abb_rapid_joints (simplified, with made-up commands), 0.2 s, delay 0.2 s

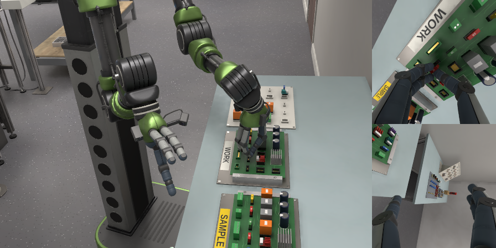R joints 44 6 129 1 -109 -1, 460 -583 257, 67 -62 -41, 30 -28 91, 126, tips 0 -75 146, 12 74 147, -12 74 147. L joints -48 39 56 -31 -98 -82, 516 -207 58, -7 -14 -99, 60 79 -15, 0, tips 0 7 145, 12 -8 148, -12 -6 146. Torso joints 693. Base. Camera 775 -1138 787, -37 75 -54, 91 40 -8
T_ROB_R: MoveAbsJ [44.0,5.9,128.8,0.5,-108.8,-0.6], v10, fine, tool0;
T_ROB_R: g_MoveTo 126.1;
T_ROB_R: Set_thumb [0.0,-74.9,145.6];
T_ROB_R: Set_index [11.5,73.7,146.7];
T_ROB_R: Set_middle [-11.5,73.7,146.7];
T_ROB_L: MoveAbsJ [-48.0,38.6,56.1,-31.3,-98.4,-82.3], v10, fine, tool0;
T_ROB_L: g_MoveTo 0.0;
T_ROB_L: Set_thumb [0.0,7.4,145.2];
T_ROB_L: Set_index [11.5,-8.5,147.5];
T_ROB_L: Set_middle [-11.5,-6.5,145.8];
Set_torso [693.3];
Set_base [0.0,0.0,0.0];

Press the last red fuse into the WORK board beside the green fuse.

T_ROB_R: Set_index [11.5,73.6,146.8];
T_ROB_R: Set_middle [-11.5,73.6,146.8];
T_ROB_L: MoveAbsJ [-44.4,42.4,49.2,-22.8,-98.1,-84.5], v200, fine, tool0;
T_ROB_L: Set_thumb [0.0,-5.8,139.1];
T_ROB_L: Set_index [11.5,6.8,140.3];
T_ROB_L: Set_middle [-11.5,3.1,141.6];
